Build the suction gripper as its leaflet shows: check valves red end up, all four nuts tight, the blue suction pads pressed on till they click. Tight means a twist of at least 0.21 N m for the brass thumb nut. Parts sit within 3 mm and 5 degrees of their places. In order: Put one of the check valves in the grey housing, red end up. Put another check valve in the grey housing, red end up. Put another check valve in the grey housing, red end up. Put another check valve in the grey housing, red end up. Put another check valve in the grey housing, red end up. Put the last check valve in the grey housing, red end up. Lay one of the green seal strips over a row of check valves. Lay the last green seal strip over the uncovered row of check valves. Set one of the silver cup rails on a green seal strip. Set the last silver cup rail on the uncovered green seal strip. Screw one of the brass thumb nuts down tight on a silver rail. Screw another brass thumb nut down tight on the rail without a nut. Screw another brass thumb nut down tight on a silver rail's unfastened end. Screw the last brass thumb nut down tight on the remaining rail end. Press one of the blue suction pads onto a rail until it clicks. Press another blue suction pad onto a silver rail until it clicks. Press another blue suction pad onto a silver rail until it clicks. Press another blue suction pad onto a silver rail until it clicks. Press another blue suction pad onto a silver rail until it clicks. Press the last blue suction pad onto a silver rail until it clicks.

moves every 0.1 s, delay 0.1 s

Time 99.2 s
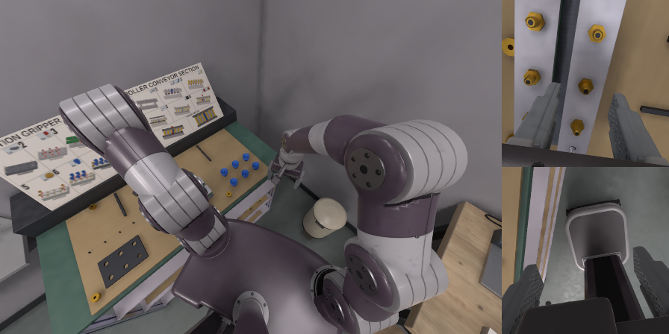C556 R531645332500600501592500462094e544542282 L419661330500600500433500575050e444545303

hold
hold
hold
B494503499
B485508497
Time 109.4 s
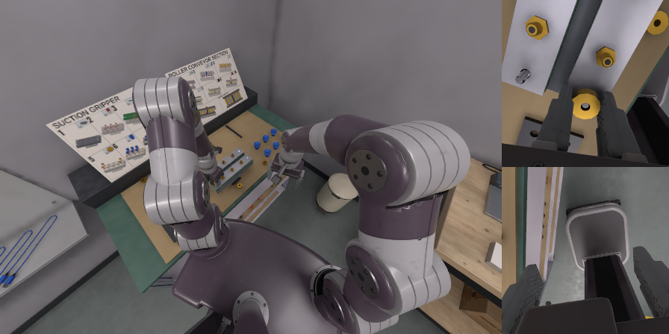C556 R531644332500600501592500462094e544542281 L459669343499600500573501431027e463547316

L500502499499555500500
L500502499500555499500
L500502499499555499500
L500502499499555500500
L500502499499555500500
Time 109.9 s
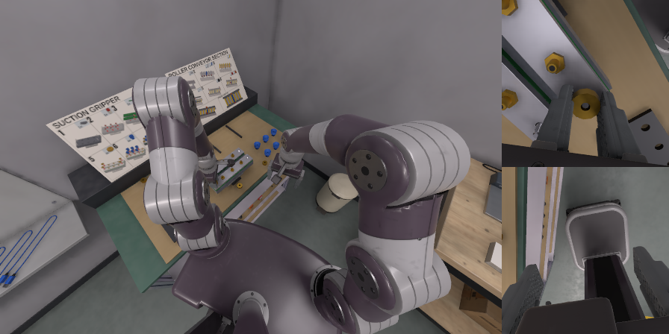C556 R531644332500600501592500462094e544542281 L459669343500600500478500403027e462547317

L500502499499555500500
L500502499499555500500
L500502499499555499500
L501502499499555499500
L501502499500555500500
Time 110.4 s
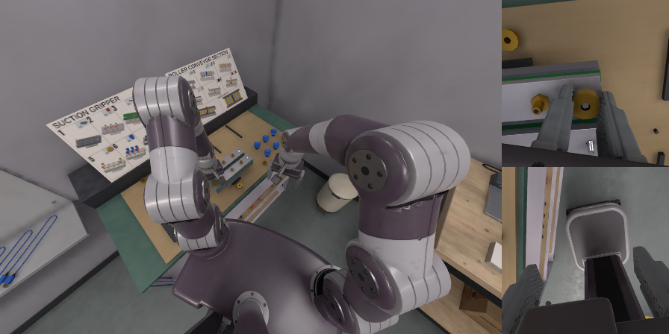C556 R531644332500600501592500462094e544542281 L459669343500600500405500470027e462547317

L501501499500555500500
L501501499500555500500
L501501499500555499500
L501501499500555499500
L501501499500555499500
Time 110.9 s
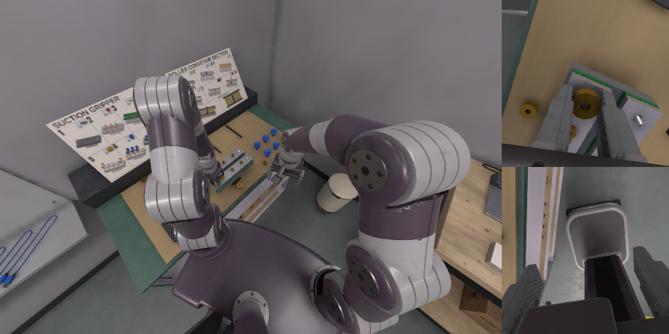C556 R531644332500600501592500462094e545542281 L460669343500600500425500567027e463547317

L501501499500555499500
L501501499499555500500
L501501499499555500500
L501501499499555499500
L501501499499555499500
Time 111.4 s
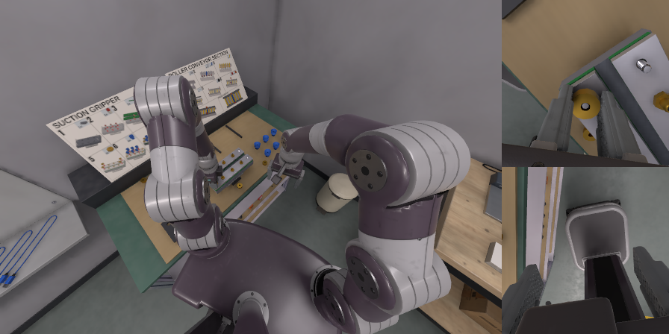C556 R531644332500600501592500462094e545542281 L460669343499600500520500598027e463547317

L500501499500555499500
L500501499500556499500
L500501499500552500500
L501501499500532500500
hold
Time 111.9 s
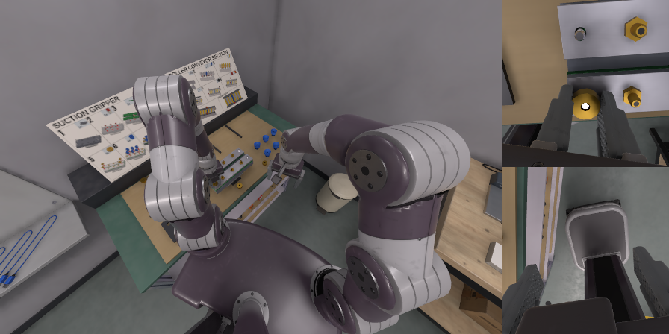C556 R531644332500600501592500462094e544542281 L460670343499600500592501539027e463547317

L501501499500502500500
hold
L501501499500500500510
hold
hold
hold
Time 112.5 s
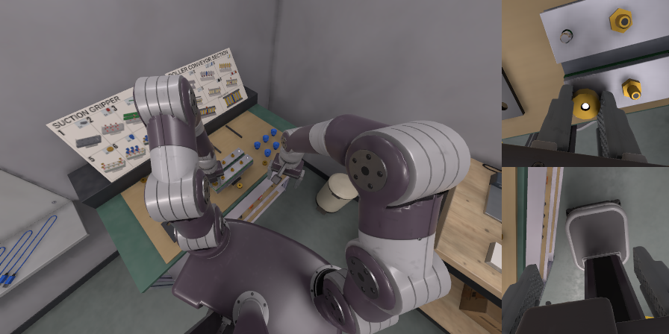C556 R531644332500600501592500462094e545542281 L460670343499600500594501535027e463547317

hold
hold
L500499499500496500500
L500498498500476500500
L501498498500454500500
